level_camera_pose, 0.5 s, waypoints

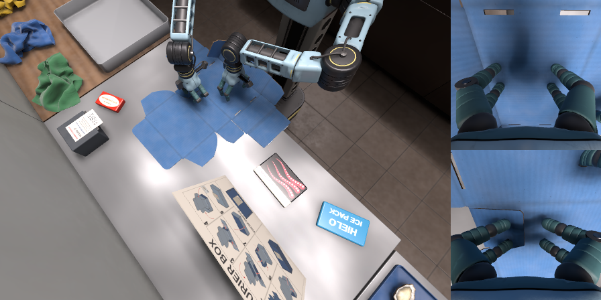R -143 742 477, 5 100 -6, 68 -8 -73, 41, tips 18 -28 112, 19 29 113, -19 29 113, -19 -28 112. L 17 741 505, 0 100 0, -73 0 -68, 76, tips 18 46 131, 19 -46 131, -19 -46 131, -19 46 131. Base. Camera 1577, -2 95 31, 100 2 0
R464686369505600494568492427041t500500500i500500500m500500500r500500500 L504685376500600500427500432076t500500500i500500500m500500500r500500500 B500500500

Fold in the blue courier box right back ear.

R453674383500600499568499427041t500500501r500500501 L504688376499600499427498431077i500498500m500498500r500501500
